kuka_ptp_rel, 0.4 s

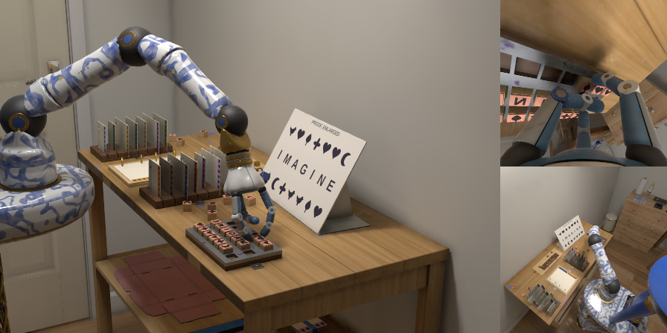R joints 24 54 -39 80 26 38 26, 436 -502 35, 1 -38 -93, 1 -93 38, 29, tips 0 23 114, 20 11 147, -19 11 147. Torso joints 532. Base. Camera -286 -1830 679, 45 84 -31, 88 -47 0

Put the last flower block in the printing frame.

PTP_REL {A1 -3.62, A2 -5.02, A3 -2.46, A4 3.12, A5 0.57, A6 6.72, A7 5.51}
GRIP(55.8)
SET_thumb({thumb_x 0.0, thumb_y -35.0, thumb_z 12.7})
SET_index({index_x 12.3, index_y 7.2, index_z 0.4})
SET_middle({middle_x -12.1, middle_y 6.9, middle_z 0.0})
